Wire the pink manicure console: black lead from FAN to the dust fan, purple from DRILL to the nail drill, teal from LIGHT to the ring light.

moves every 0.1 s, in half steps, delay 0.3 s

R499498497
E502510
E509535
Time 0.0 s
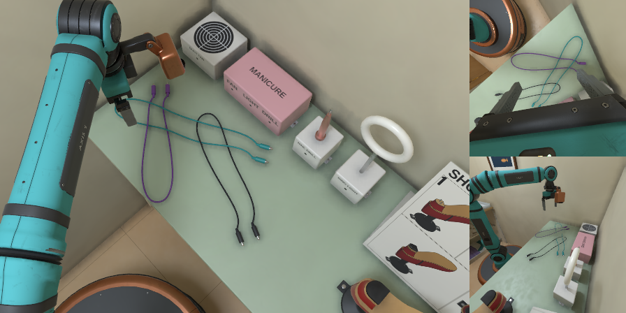C567 R440689365500600500466500594110

E517569
E524599
E528614
E527610
E521586
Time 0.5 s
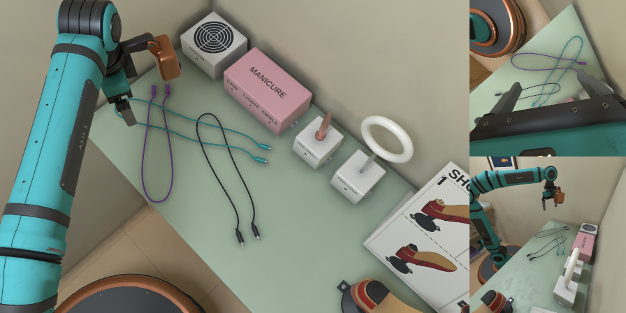C567 R440689365500600500466500594110

E513552
hold
hold
hold
hold
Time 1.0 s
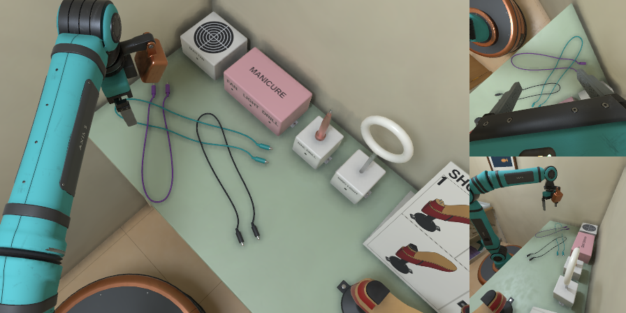C567 R440689365500600500466500594110

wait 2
R505500493501504498497
R512504490501508496486
R526512480503516491500
R539518471505524487487
R554526462504534482500
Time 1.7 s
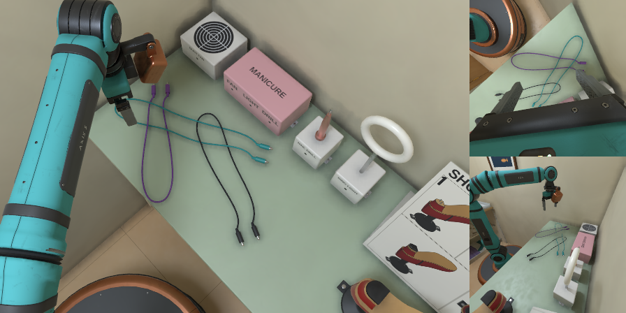C567 R440689365500600500466500594107

R563532457503538480486
R567534453503542478500
R568532451502542476487
R566532451500542476500
R569534451498542476486
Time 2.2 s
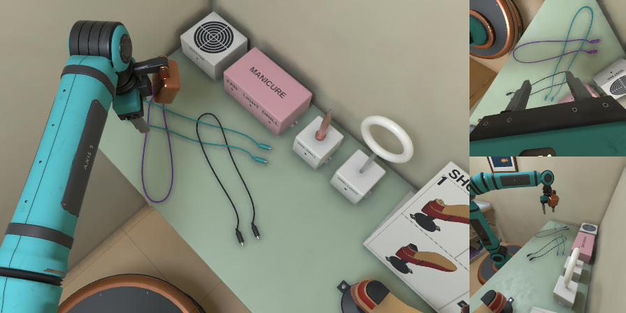C567 R449694360510600501485500599069

R568534451497542476500
R567534450495542476491
R566534450494542477500
R568534448493542479497
R565534448492542480500
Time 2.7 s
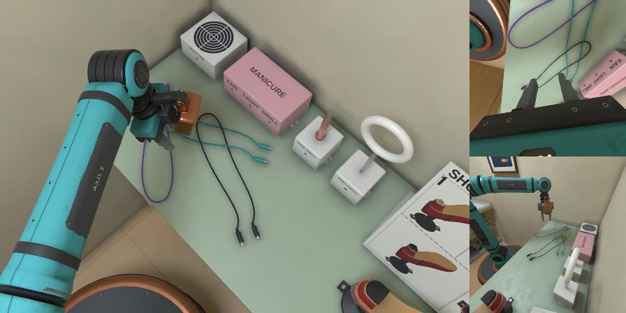C567 R466703348528596494521500598033

R563536448489542478500
R562538449488542479500
R561540449485542481500
R561540450484542482500
R560538449484542482500
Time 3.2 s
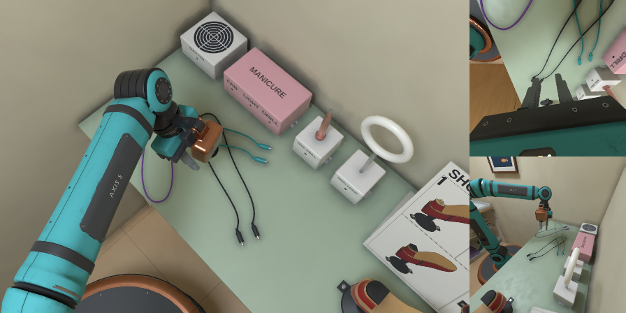C567 R481711337538590478551500586030

R559538449483542483500
R558538448482542484500
R558540447483542486500
R556538448482542488500
R552536451481540489500
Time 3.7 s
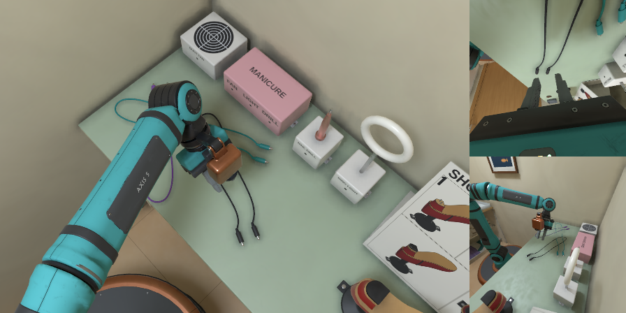C567 R494721327539581456575500566030

R545532458482536491500
R534524466485528494500
R523514475489520495500
R512506488
hold
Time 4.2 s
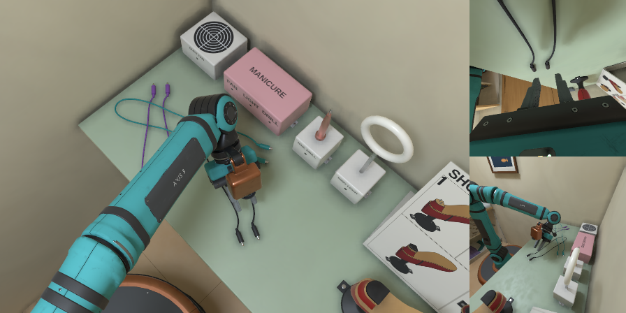C567 R506729316529571436591500541030

hold
R499498497
hold
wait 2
R499496497
R498496495
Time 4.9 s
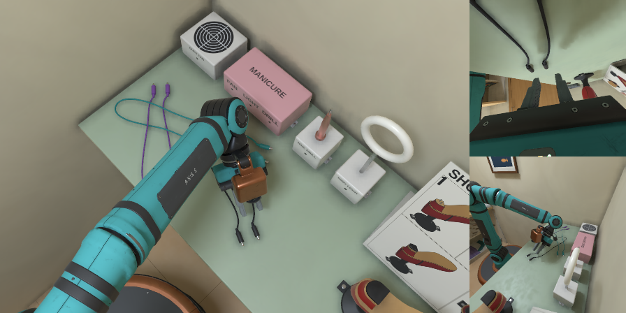C567 R508731314526568431594500535030

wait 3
R503508486500500500497
R506520472
R512536457
R512544451502498501497
R511546459
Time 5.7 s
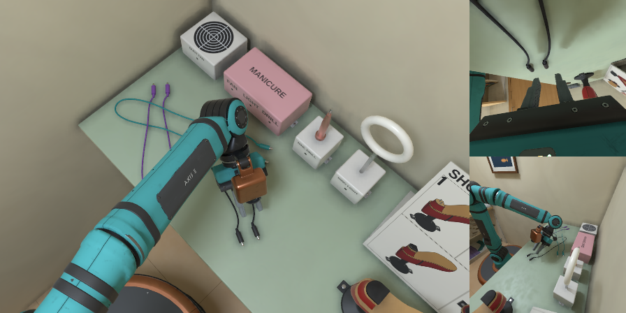C567 R508731314526568431594500535030

R505540474
R502530488500500500500
R500518494
R500508496
hold
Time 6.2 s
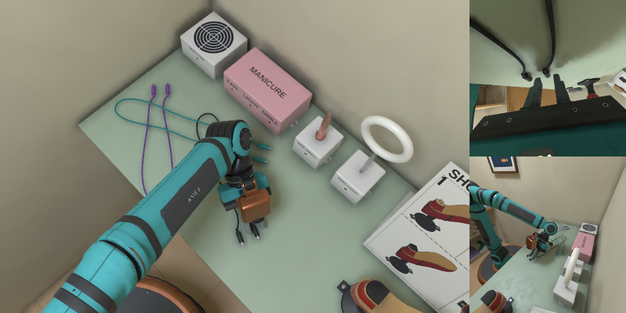C567 R511740306526568432594500535024

R499500497500500500476
hold
hold
hold
hold
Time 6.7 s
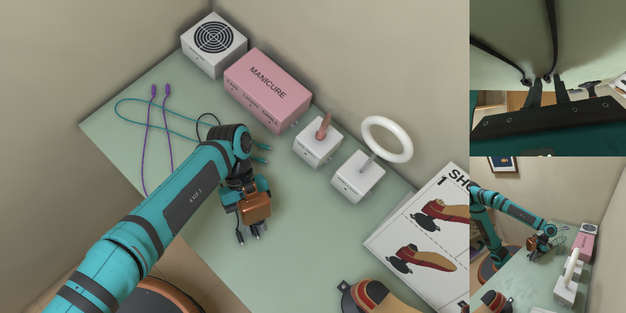C567 R511743305526568432594500535024

hold
R499494497
R498486499502498501500
R497470507502490501500
R495458518500482500500
R493448529500472500500
R491448540500464500500
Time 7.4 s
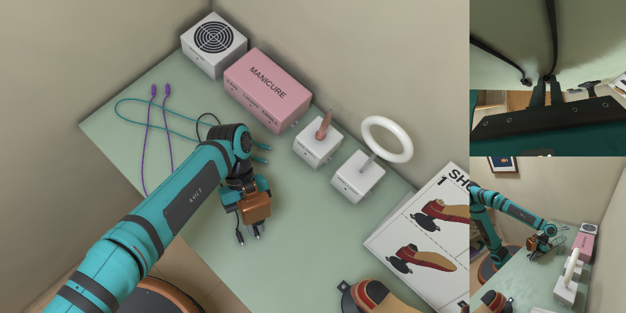C567 R511742305526568432594500535011

R490450548501456498500
R487460555501454498500
R487472561501452498500
R485484566500452500500
R482492572500452500500
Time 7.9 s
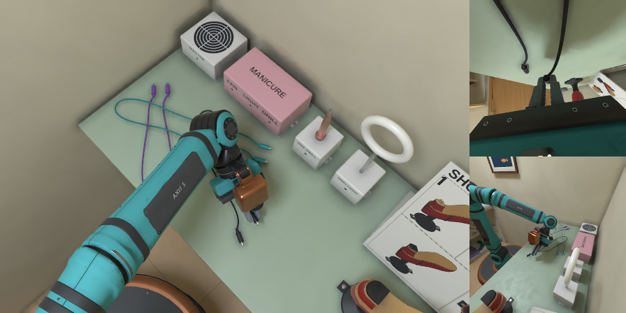C567 R510732312540568439584501555011

R479496573501454501500
R481498574503454500500
R480498574503452500500
R478498575502452499500
R477498573502452499500
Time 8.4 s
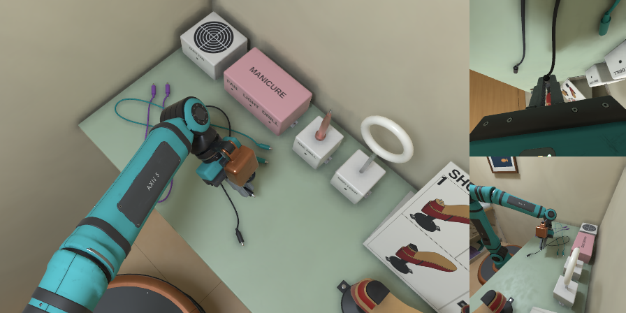C567 R506729328559568456559501581011

R476500576502452499500
R477500574502452499500
R475500575502452499500
R476498576502452502500
R475498576502452502500
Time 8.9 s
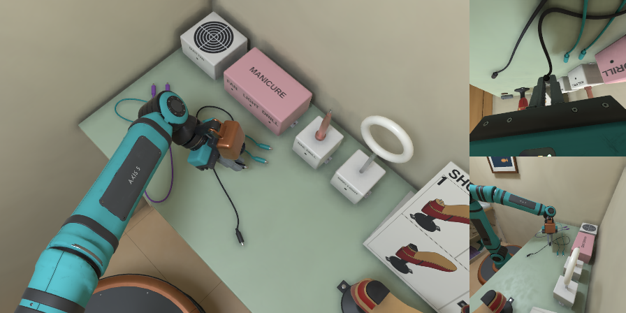C567 R502729345571568480527500596011

R476498575502452500500
R474498575502452500500
R473500576502452500500
R473500577502452500500
R476502574502452500500
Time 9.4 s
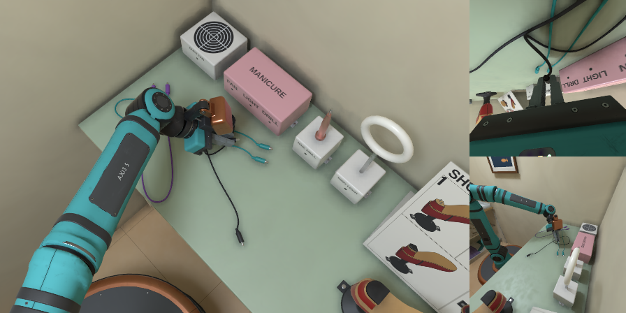C567 R497729362573568507491500600011

R480504575502452501500
R487508575502452501500
R492510570502456501500
R496512562502460501500
R497508547503468499500
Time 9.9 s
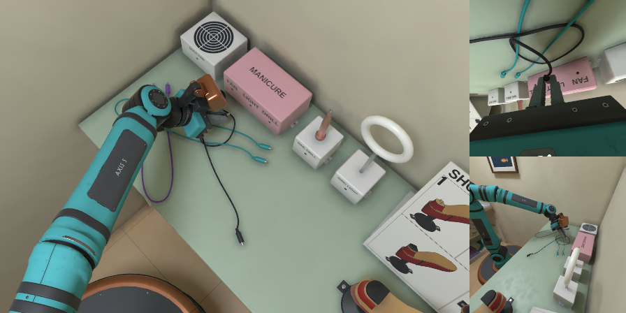C567 R491730377567568530459501591011

R500506533503478500500
hold
R500500506501496501500
hold
hold
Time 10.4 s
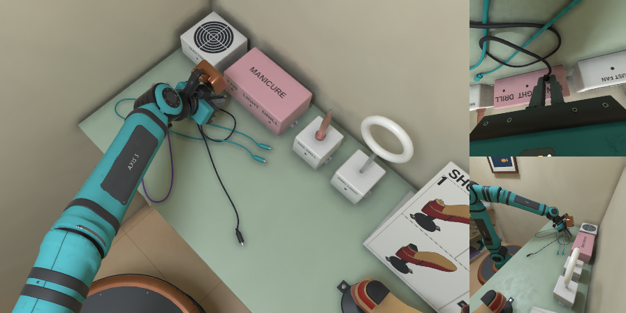C567 R490732391555568548434500575011

hold
R504500504
R510502510
R515504517
R519502518
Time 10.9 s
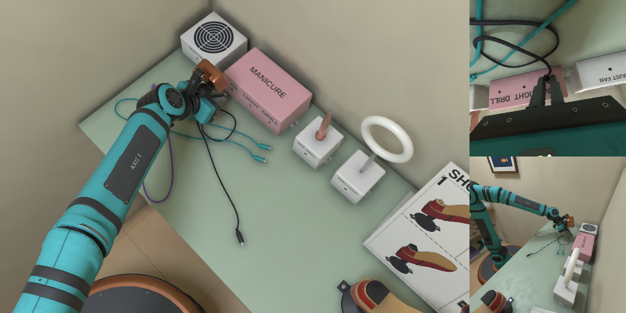C567 R490733393553568551431500573011

R519500518
R519498515
R515496514
R513496512
R512496511501498499500
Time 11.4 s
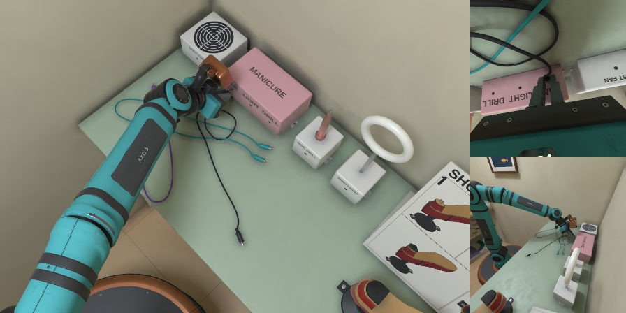C567 R493734397553568550431500573011

R512496511
hold
R506496506501500499500
hold
hold
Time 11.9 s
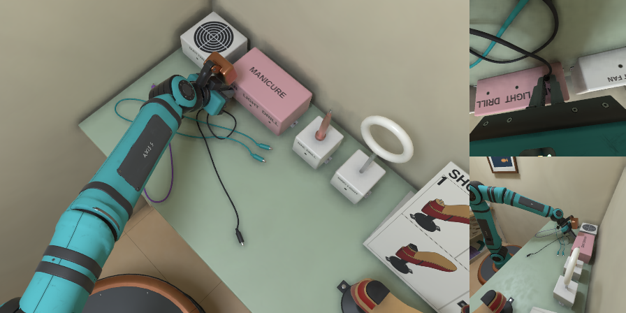C567 R496734399552569550431500572011

R501496501
R497496497
hold
hold
hold
R498496496500500500515
